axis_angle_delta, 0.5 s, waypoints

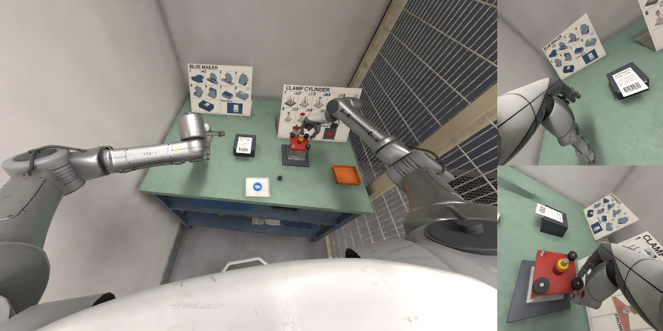R 707 -415 138, -1 0 -100, 73 68 -1, 17, tips 15 28 134, 16 75 135, 7 47 79, -10 43 71. L 643 81 208, 0 0 -100, -100 0 0, 104, tips 9 10 133, 25 -112 135, 6 -113 135, -11 -113 131. Base. Camera 130 -13 755, 57 -9 -82, -16 -99 0

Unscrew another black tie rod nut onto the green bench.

right position: -0.1 0.1 0.1; rotation: 0.00 0.00 -1.00 57.7; gripper: 1.7; thumb: 0.0 0.0 0.0; index: 0.0 0.0 0.0; middle: 0.0 0.0 0.0; ring: 0.0 0.0 0.0
left position: -0.1 0.0 0.1; rotation: -0.95 -0.31 0.07 0.1
base: 0.0 0.0 0.0
